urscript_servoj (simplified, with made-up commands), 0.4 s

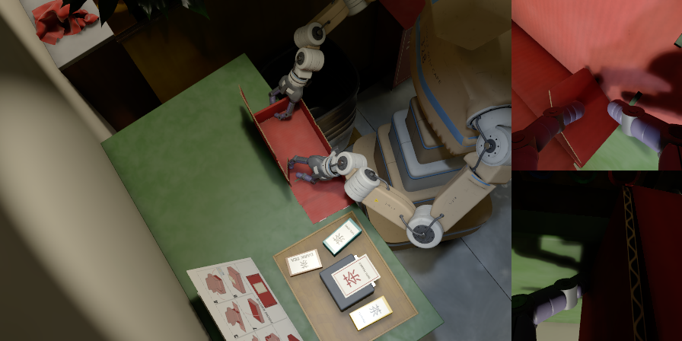R joints 40 21 -45 88 -47 -53 -19, 532 -125 874, 59 25 -77, -41 91 -2, 2, tips 0 -11 142, 0 8 141. L joints 39 25 -50 100 -39 -54 52, 508 96 899, 64 -32 -69, -41 61 -67, 20, tips 0 18 146, 0 -18 147. Torso joints 539. Base. Camera 511 689 2549, 7 -35 -93, -97 19 -14
right: servoj([0.7048, 0.3660, -0.7781, 1.5366, -0.8178, -0.9283, -0.3298])
right: rq_move(250)
right: set_thumb([0.000, -0.011, 0.142])
right: set_index([0.000, 0.008, 0.141])
left: servoj([0.6758, 0.4313, -0.8812, 1.7391, -0.6882, -0.9405, 0.9047])
left: rq_move(214)
left: set_thumb([0.000, 0.018, 0.146])
left: set_index([0.000, -0.018, 0.147])
set_torso([0.539])
set_base([0.000, 0.000, 0.0000])

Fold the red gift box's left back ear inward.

right: servoj([0.7016, 0.3640, -0.7958, 1.5067, -0.7911, -0.9134, -0.3523])
right: rq_move(255)
right: set_thumb([0.000, 0.011, 0.130])
right: set_index([0.000, -0.023, 0.121])
left: servoj([0.4884, 0.7039, -0.6569, 2.0032, -0.8494, -0.7252, 1.2152])
left: set_thumb([0.000, 0.019, 0.145])
